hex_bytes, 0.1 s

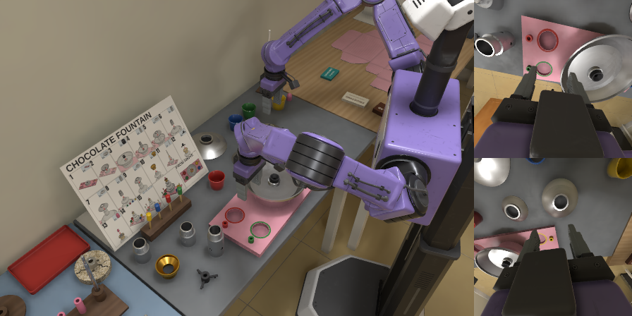R 120 945 1210, 0 100 0, 58 0 81, 58. L 33 960 842, 0 100 0, 58 0 81, 62. Base. Camera 1116, 0 71 71, 100 0 0

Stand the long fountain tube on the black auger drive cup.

80080080080080080060D8236D582180080080055E800800800
